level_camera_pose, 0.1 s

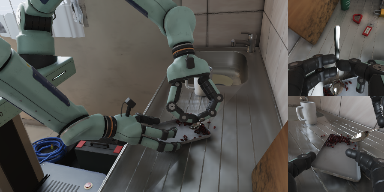R 17 438 592, 80 44 41, 47 -2 -88, 86, tips 0 -59 176, 15 31 176, -15 67 177. L 105 361 513, 10 81 -58, -99 6 -8, 0, tips 0 14 159, 15 -8 160, -15 -8 160. Camera 469, -5 47 88, 99 11 0
R504609398580544541547498412086t500500500i500500500m500500500 L526590378510581442401506492000t500500500i500500500m500500500

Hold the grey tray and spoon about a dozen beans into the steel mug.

R504609398580544541547498412071t500523498m500461498 Lt500498499i500501500m500503498
